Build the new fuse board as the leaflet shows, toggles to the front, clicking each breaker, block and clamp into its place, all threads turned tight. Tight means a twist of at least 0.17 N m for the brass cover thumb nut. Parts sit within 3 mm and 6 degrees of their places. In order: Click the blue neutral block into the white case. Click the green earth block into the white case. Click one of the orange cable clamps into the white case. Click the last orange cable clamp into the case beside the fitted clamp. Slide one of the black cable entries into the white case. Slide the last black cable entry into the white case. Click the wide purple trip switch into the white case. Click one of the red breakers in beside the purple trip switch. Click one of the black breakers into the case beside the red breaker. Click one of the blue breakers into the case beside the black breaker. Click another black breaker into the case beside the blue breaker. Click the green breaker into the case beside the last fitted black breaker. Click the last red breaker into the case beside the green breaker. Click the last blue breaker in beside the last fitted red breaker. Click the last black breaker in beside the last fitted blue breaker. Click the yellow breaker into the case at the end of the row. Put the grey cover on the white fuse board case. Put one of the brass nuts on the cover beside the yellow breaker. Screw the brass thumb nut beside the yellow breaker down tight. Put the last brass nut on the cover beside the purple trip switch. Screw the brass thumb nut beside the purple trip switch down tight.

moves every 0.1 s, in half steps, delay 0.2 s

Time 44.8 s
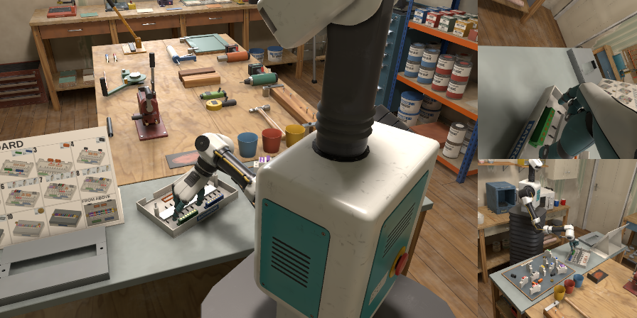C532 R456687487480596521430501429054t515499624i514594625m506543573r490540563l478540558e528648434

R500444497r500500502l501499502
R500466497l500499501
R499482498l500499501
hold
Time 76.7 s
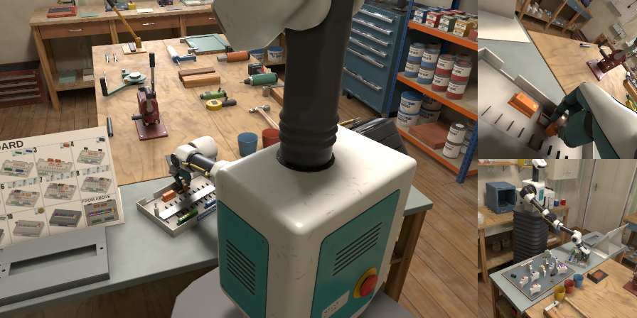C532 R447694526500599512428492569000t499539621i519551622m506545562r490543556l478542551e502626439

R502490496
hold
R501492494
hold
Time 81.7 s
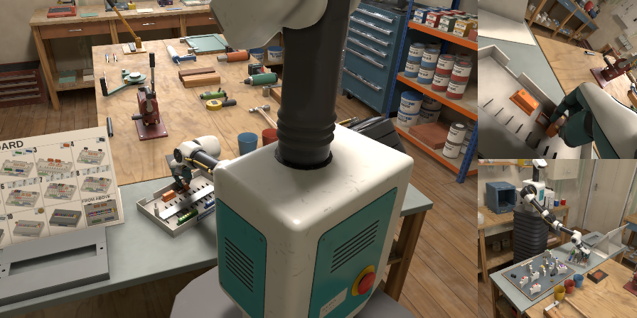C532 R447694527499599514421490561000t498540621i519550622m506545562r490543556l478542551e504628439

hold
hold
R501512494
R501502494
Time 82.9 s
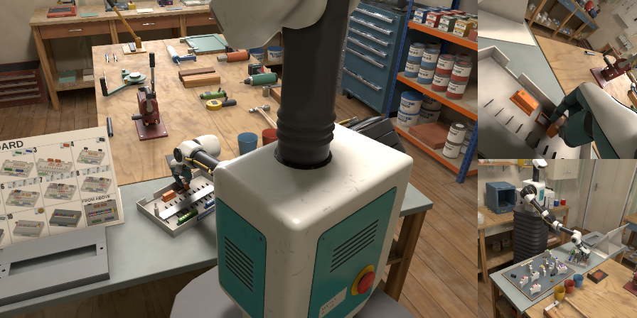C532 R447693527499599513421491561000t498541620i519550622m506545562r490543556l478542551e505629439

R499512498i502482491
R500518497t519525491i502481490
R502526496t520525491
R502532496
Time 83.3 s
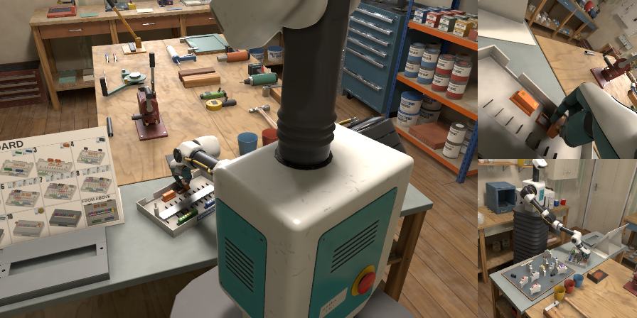C532 R447694527499599514421491561000t497542620i518548622m506545562r490543556l478542551e504627439

R503538493
hold
R505532489i502490494
hold
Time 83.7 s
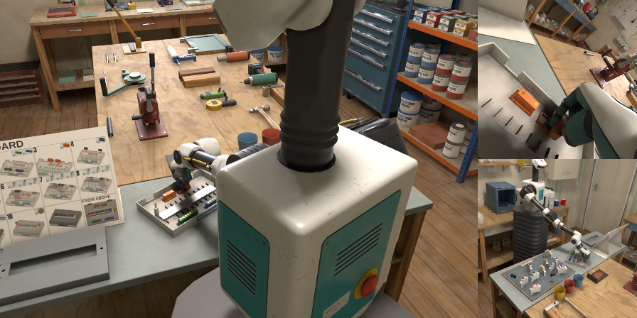C532 R447695528498599515422489561000t495545618i519541619m506545562r490543556l478542551e502622442

hold
hold
R504520492
R504508492
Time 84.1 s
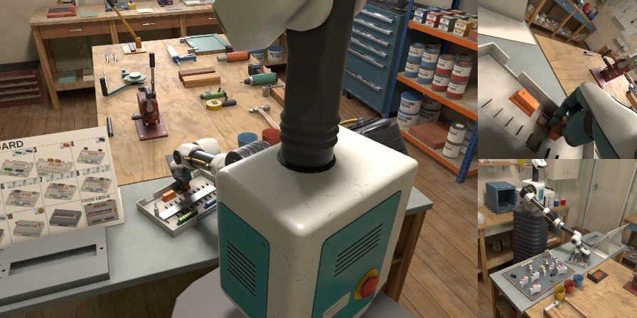C532 R447695528498599515422489561000t494545618i519541618m506545562r490543556l478542551e501620443

R504498492
R503490493
R501488494
hold
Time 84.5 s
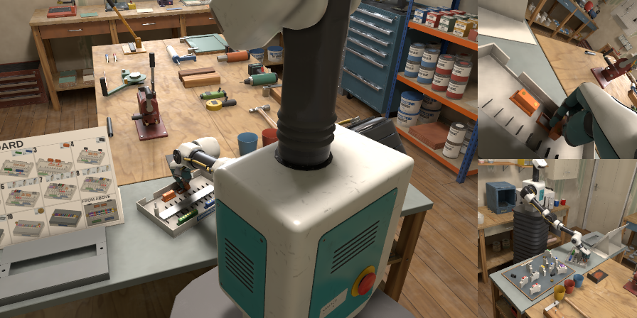C532 R447695527499599514421491561000t495545618i519542619m506545562r490543556l478542551e503625441

hold
hold
hold
R500486497
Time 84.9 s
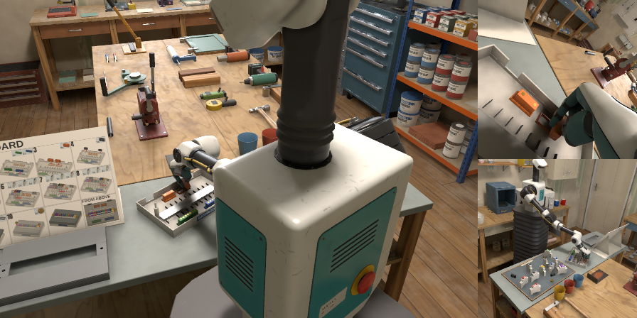C532 R447694527499599513421491561000t495545618i519542619m506545562r490543556l478542551e504626440

R500476497
R504474495
R504476492
hold
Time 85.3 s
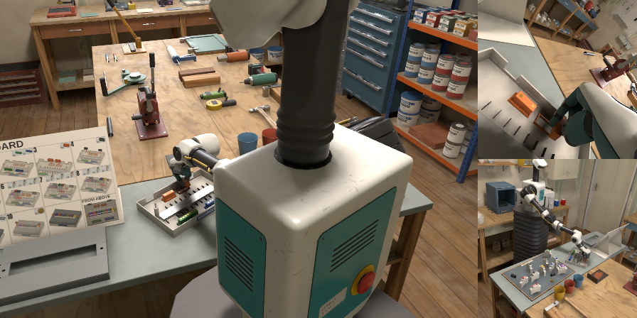C532 R447691527499599513421491561000t495545618i519542619m506545562r490543556l478542551e504628439

hold
R500496497
hold
hold
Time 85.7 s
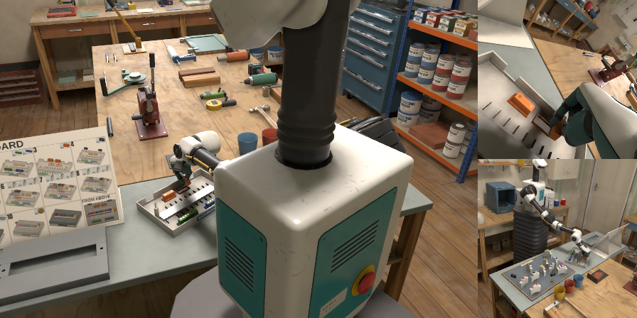C532 R447690527499599513421491561000t495545618i519542619m506545562r490543556l478542551e505630438

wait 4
R501496494513502494500
R500496493525502490500
R496504491525502490500
R497508495517500493500
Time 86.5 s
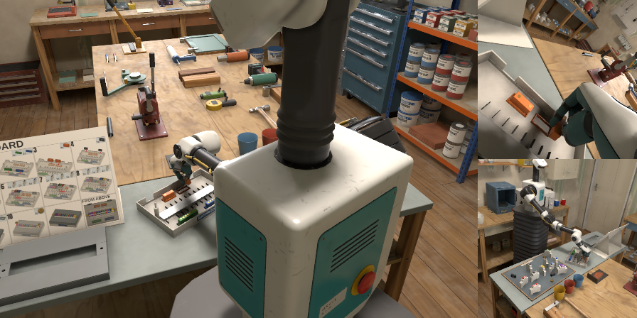C532 R448689527500599516422490561000t495545618i519542619m506545562r490543556l478542551e505631437

R499516496508500497500
R500520497
R500520497
R500514497
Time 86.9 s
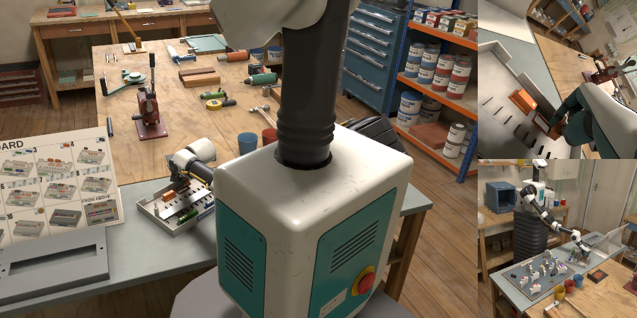C532 R447691526505596528421487560000t495545618i519542619m506545562r490543556l478542551e504634432

R500508497
hold
hold
hold
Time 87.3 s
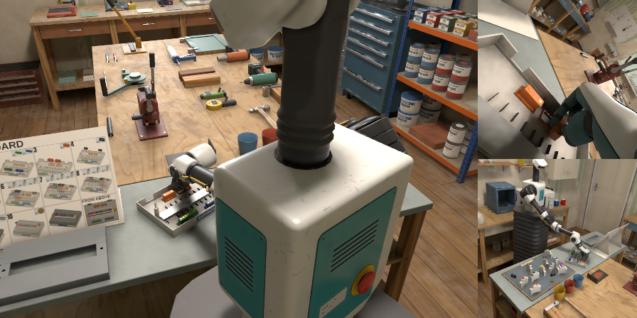C532 R447695526505596528421487560000t494545618i519542619m506545562r490543556l478542551e504633433

R500494497
R502490496
hold
hold
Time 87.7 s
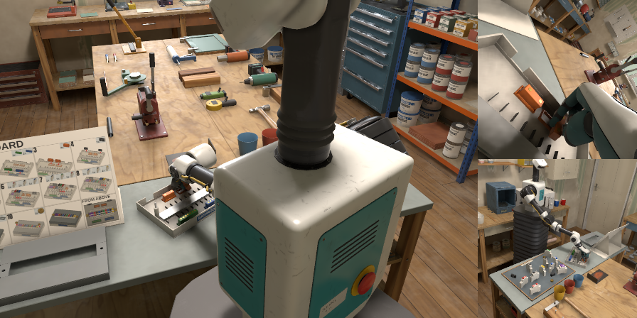C532 R448695526505596528421487560000t495545618i519542619m506545562r490543556l478542551e504633433

hold
hold
R499484498
R499470498
R498464497
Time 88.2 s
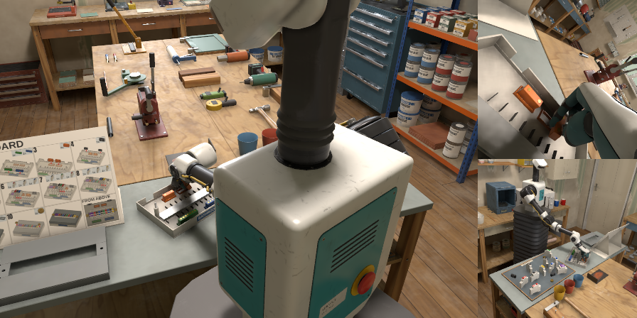C532 R448694526505596528421487560000t495545618i519542619m506545562r490543556l478542551e504634433

R499468496
R500476497
hold
hold
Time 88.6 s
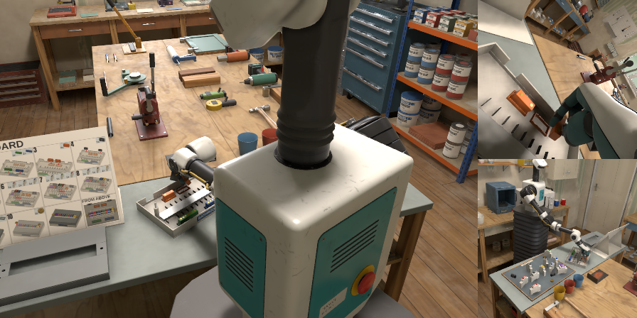C532 R447689526505596528421487560000t495545618i519542619m506545562r490543556l478542551e505635432

hold
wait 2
R499496498
hold
hold
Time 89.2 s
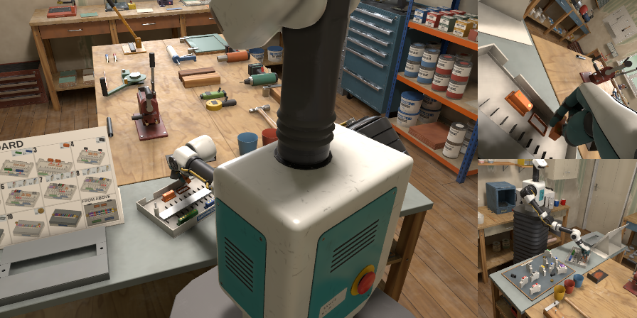C532 R448688526505596528421487560000t495545618i519542619m506545562r490543556l478542551e505635432

hold
R504494502491500509500
R509496506483500517500
R512502506483500517500
R507512500488500511500
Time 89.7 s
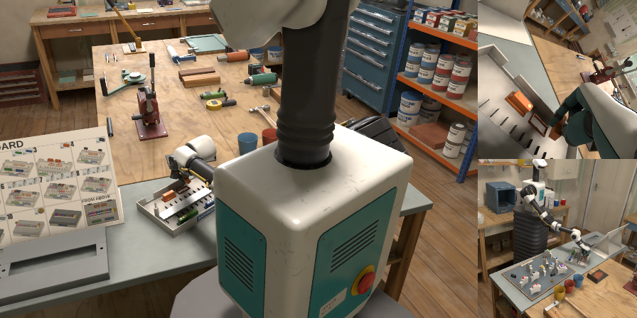C532 R447688527504597526422487561000t495545618i519542619m506545562r490543556l478542551e505635433

R502516499
R498516497498500501500
R499516496
R500516497
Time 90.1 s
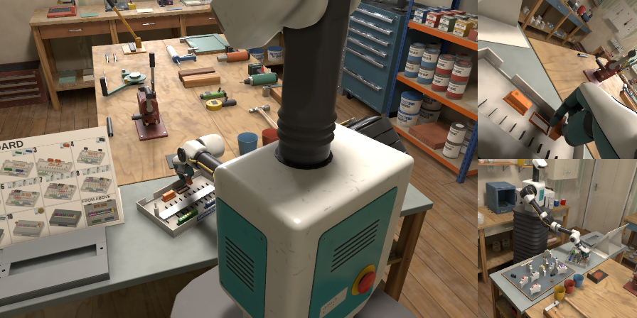C532 R449691528496598517423486562000t495545618i519542619m506545562r490543556l478542551e507633436

hold
R500500497
hold
hold
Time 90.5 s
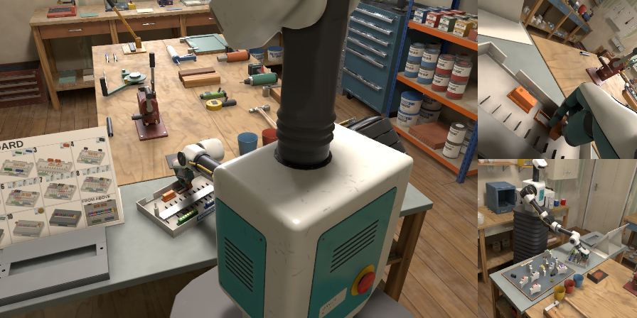C532 R449694528495598517423486562000t495545618i519542619m506545562r490543556l478542551e507631437

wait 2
R500494497
R500490497
R500490497
hold
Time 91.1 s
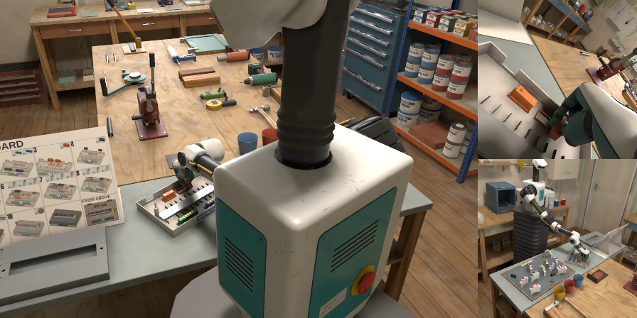C532 R449694528495598517423486562000t495545618i519542619m506545562r490543556l478542551e507632437

hold
R500504497
R500512497
R500518497
R499520498
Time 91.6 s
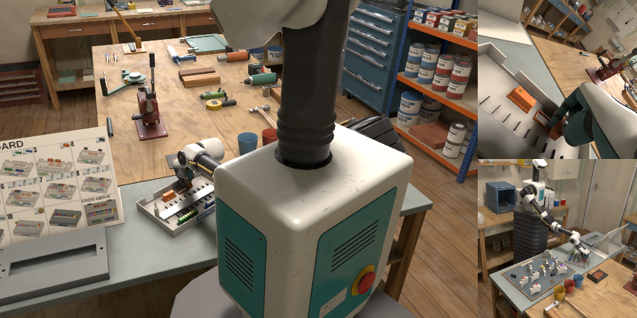C532 R449694528495598517423486562000t495545618i519542619m506545562r490543556l478542551e507632437

R499528496
R501534494
R501536494
hold
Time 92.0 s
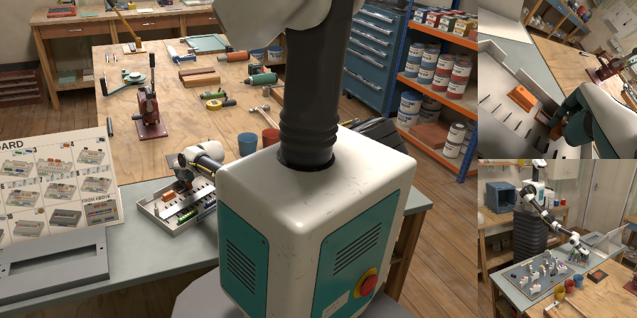C532 R449695528495598519423484562000t494545618i519541618m506545562r490543556l478542551e506629439

hold
Ri502493496
hold
R503528493
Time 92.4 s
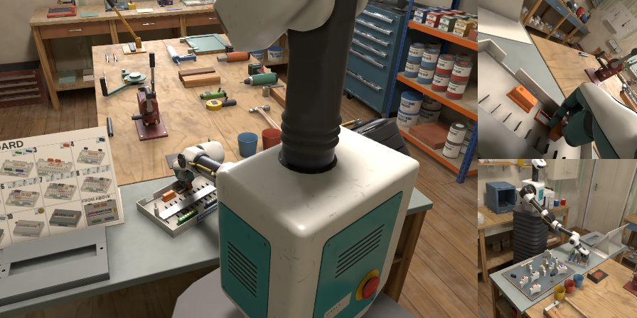C532 R448695528495598519423484562000t494545618i519540618m506545562r490543556l478542551e505627440

R503516493
R501504494
R500492497
R500488497
hold
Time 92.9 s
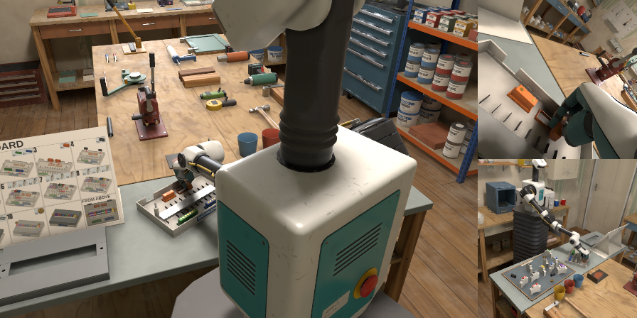C532 R448695528495598518423485562000t494545618i519540618m506545562r490543556l478542551e506630439

hold
hold
R499494496
Rt520521493i502491495
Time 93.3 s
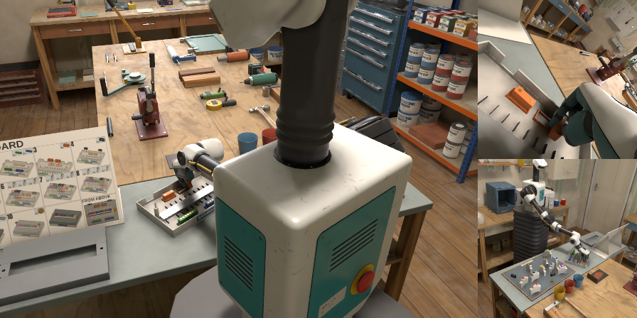C532 R449694528496598517423486562000t494546618i519541619m506545562r490543556l478542551e506631438

Rt519513497i501498499m500500502r500499502l500499501
R500498497t516497503i498513504m500499504r500499504l501498505
R500500497t513485505i497523506m500499509r500497507
Rt519480507i496523506m500500506r500498507l501499506
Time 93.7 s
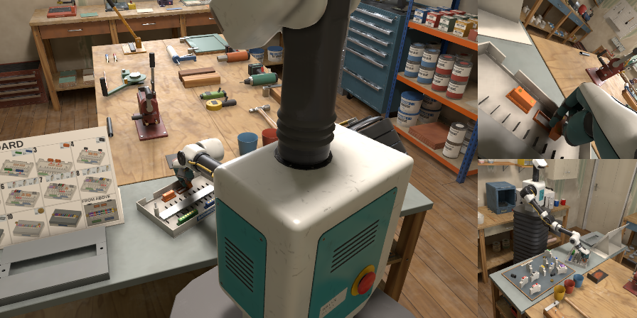C532 R449694528496598517423486562000t495546618i519542619m506545563r490543556l478542551e506631438

Rt521483505i496519503m500500506r500499505l500499504
R499494498t516490502i496515502m500499504r500500502
R497484500t504498500i496515501m500499503r500500502l500500501
R496474501t498503500i496514501r500500501
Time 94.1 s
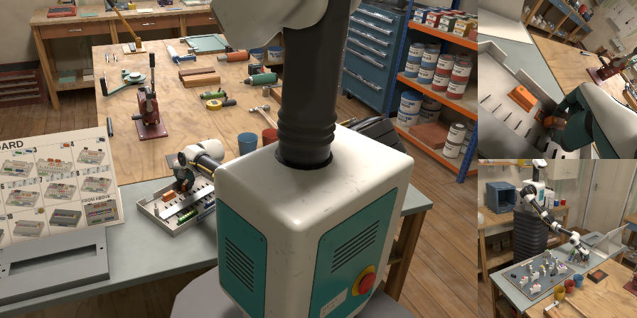C532 R449695528496598517423486562009t513528624i517560624m506544571r490540564l479539558e506631438

R494474499497500495500i497512501
R490474497491502491500i497511501
R487480495488502486500t499501500
R484484492488502484500
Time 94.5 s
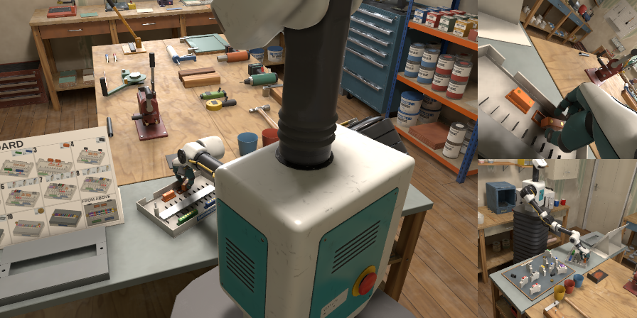C532 R449692528497599516423487562013t516527624i515567625m507543574r490540566l479539559e507631437

R490494490491502487500i498507501
hold
Ri498505501
Ri499504501
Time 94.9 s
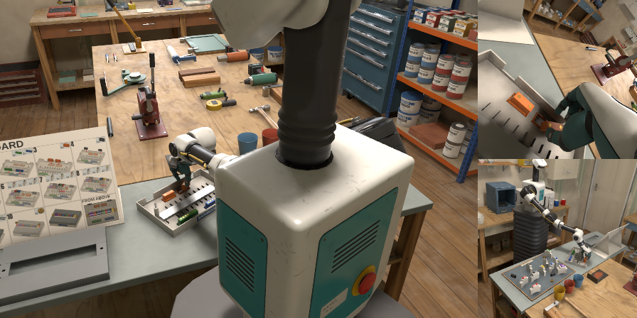C532 R447689527506599509423499564014t515528624i514570625m507543574r490540566l479539559e502623441

Ri499503501
Rt500505500i501495500
Ri501493500
Rt500501500i501496499
Rt501510497i502487496m500501499r500500499l500500499
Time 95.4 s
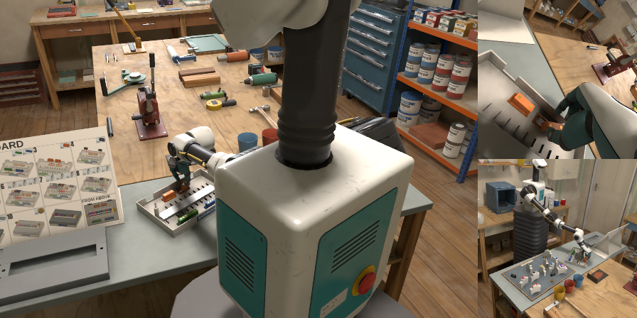C532 R447690526507599508423500564010t515530625i515567626m507543574r490540566l479539559e501623441

Rt502521493i504478492m500500497r500500497l500500497
Rt503530487i505472487m500500497l501500497
Rt503523488i504479489m500500497r500500497
Rt499491503i497510504m500500503r500500503l500500503
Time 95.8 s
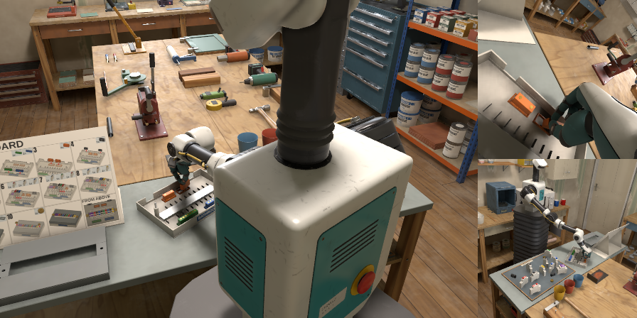C532 R447690526507599508423500564000t516542622i518552622m507543572r490540564l478539557e501623441

Rt500497501i499504502m500500503r500500502l500500502
Rt500491503i499509503r500500502l500500502
Ri499507502m500500501r500500501l500500501
Ri499507502
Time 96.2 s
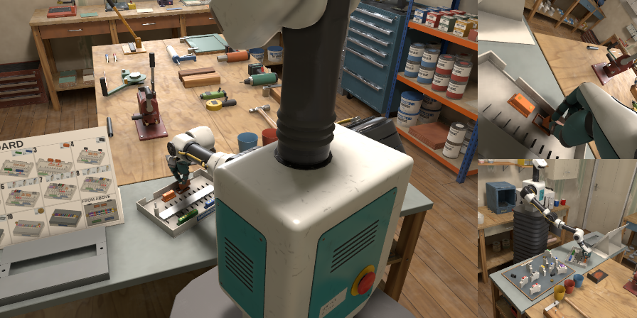C532 R447689526506599508423500564000t515539623i516555624m507543573r490540565l479539559e501623441

Ri499504501
hold
hold
Ri500499500
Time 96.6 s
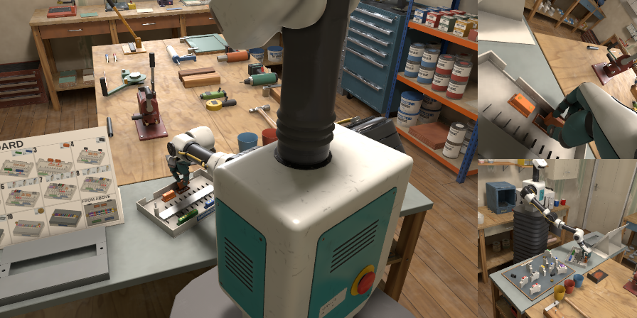C532 R447689526506599508423500564005t515533624i515563626m507543574r490540566l479539559e501623441

hold
Ri500498500
Ri500497500
Ri500497499
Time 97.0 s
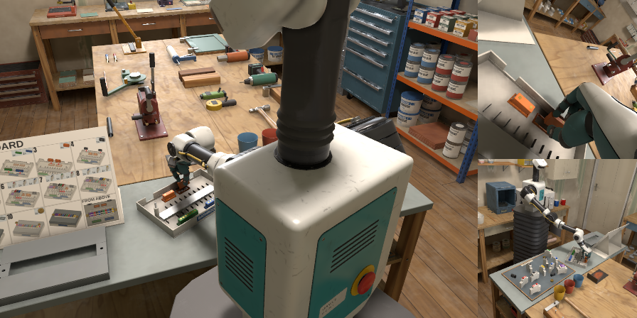C532 R447689526506599508423500564006t515533625i515564626m507543574r490540566l479539559e501623441

R501502494i500497499
R501510494i500497499
R501520494
R503526493497500500500
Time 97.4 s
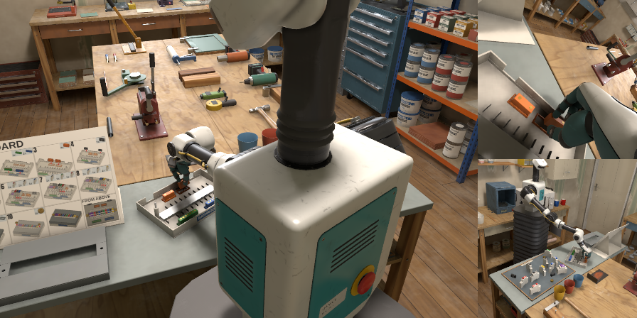C532 R447689527506599509423499564005t515533625i515562626m507543574r490540566l479539559e501623441

R503526493
R506528488i500498500e483450522
R510530486e489462515
Ri500501501
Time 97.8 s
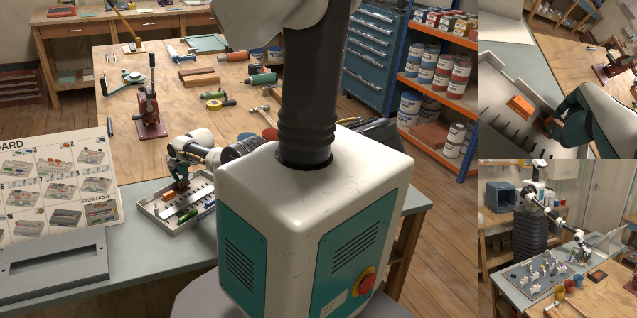C532 R446691528505599509423498564003t515533625i516558625m507543574r490540566l479539560e499617443

R510530483i500502501
Ri499503501
Ri499504501
R510528483i499505502
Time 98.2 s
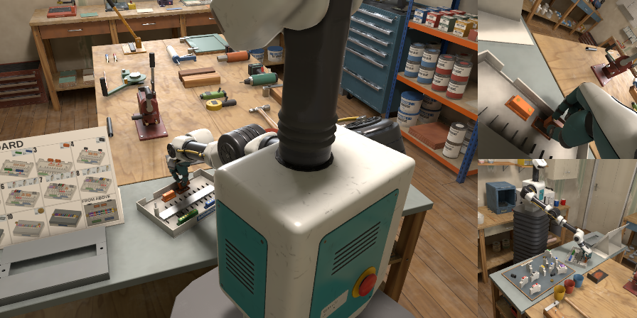C532 R446691528504599510423497564003t515533625i516557624m507543574r490540566l479539560e498611446

R510522483i499505502e514552482
R512514482i499506502e524580468
R513508481
R515494480493500497500
R518470477488500501500
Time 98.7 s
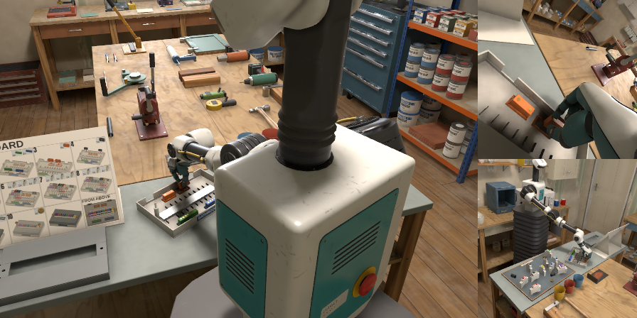C532 R446691527505599509423498564004t515533625i516560625m507543574r490540566l479539560e500618443

R521446478485500503500
R518436480486500505500i500498500
R513446484489500505500i500497500
R506468488
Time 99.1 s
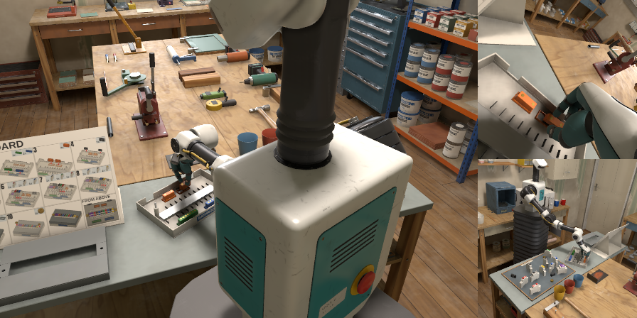C532 R450686524504600503423501564006t515533625i515564626m507543574r490540566l479539560e505628439

hold
Ri500499499
hold
R500496497500498500500t500499500i500501500
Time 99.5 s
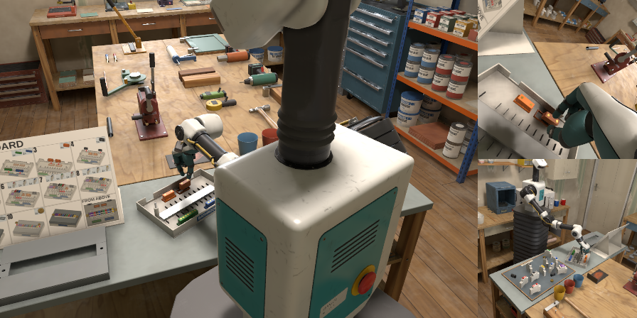C532 R451679522502600498423502564005t515533625i515561626m507543574r490540566l479539560e507631438

R512496496500492500500t500487500i500514500
R528496495502484499500t500481500i500520500
R554498493505472497500
R575496491507458495500
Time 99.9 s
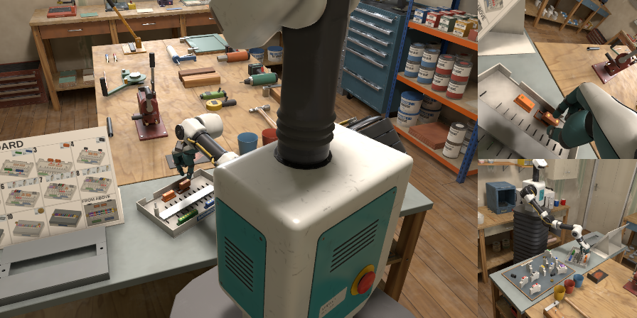C532 R452679522502600498422503562009t515529625i515564626m507543574r490540566l479539560e507631439

R594496490507448495500
R604496490509442496500
R602498489510442497500
R595496489509444499500
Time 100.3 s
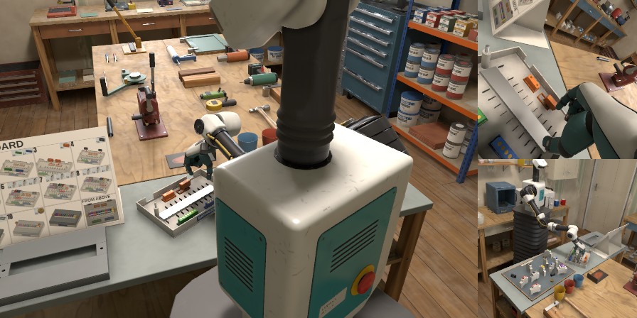C532 R465679521505600503408503540033t515514625i515580625m507543574r490540566l479539560e519636440

R576496490506456498500
R554496493504468499500
R530498494500482500500
R512496496500492500500
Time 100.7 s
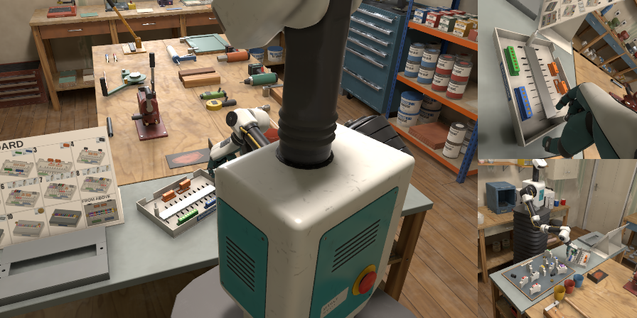C532 R484679520503599511400503505033t515513625i515580625m507543574r490540566l479539560e535639443

R503496498
hold
hold
hold
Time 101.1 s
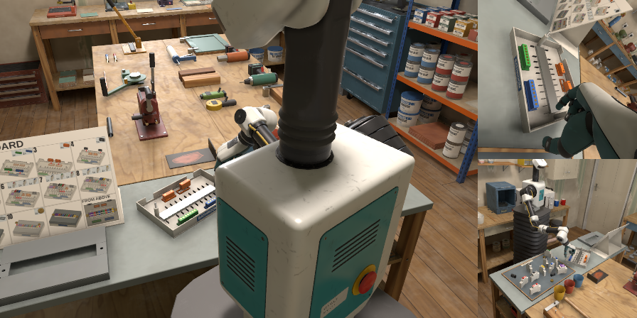C532 R488679520502599512400503497033t515513625i515580625m507543574r490540566l479539560e538639443

hold
B502499506
B507496520
B513493536
B519491551
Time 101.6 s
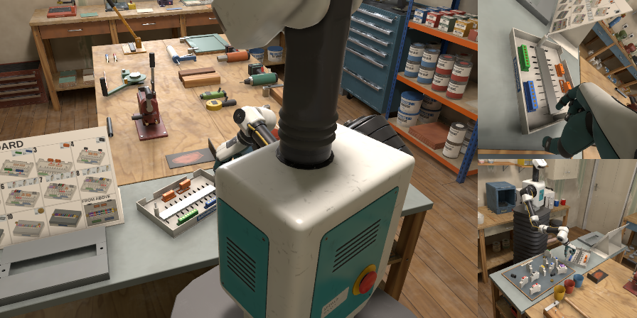C532 R486679520502599512400503496033t515513625i515580625m507543574r490540566l479539560e538638444

B523489561
B524488565
B524489564
B522490558
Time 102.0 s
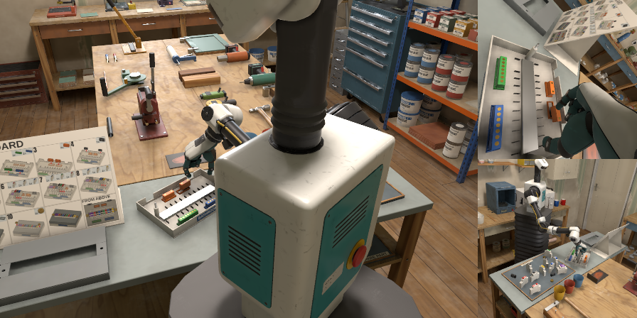C532 R458679523500599512402503480033t515513625i515580625m507543574r490540566l479539560e523638455

B517492547
B511494531
B505497514
hold
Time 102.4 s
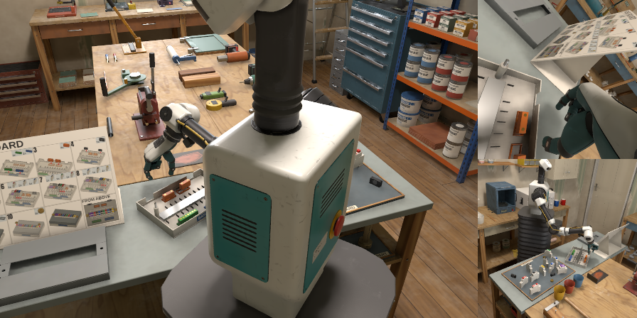C532 R429680522499599512407503464033t515513625i515580625m507543574r490540566l479539560e503639465

hold
hold
hold
hold
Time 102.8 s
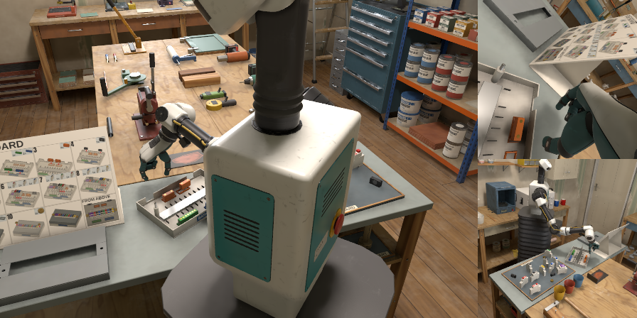C532 R428679521498599513407503463033t515513625i515580625m507543574r490540566l479539560e501639467

R499498498
hold
hold
R516494501501492502500
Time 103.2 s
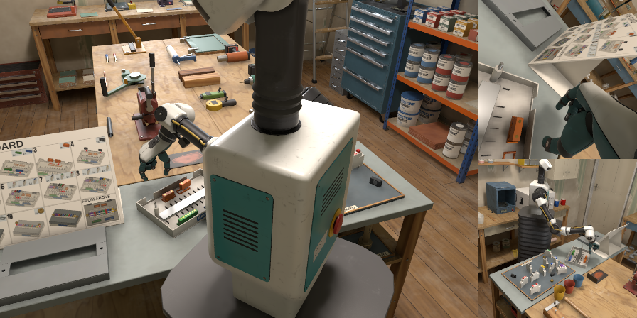C532 R427680521498599512407503463033t515513625i515580625m507543574r490540566l479539560e500638467

R533492509502480503500
R554492518505468504500
R571490524506458505500
R579488525506454508500
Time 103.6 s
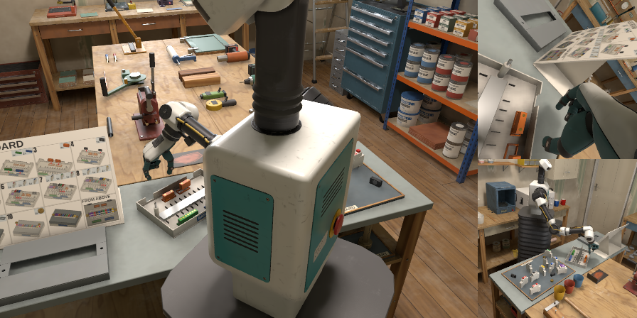C532 R431679522496599513411502455033t515513625i515580625m507543574r490540566l479539560e503638468

R576488525504454509500
R560492519502464506500
R540492511502474503500
R520494503501486502500
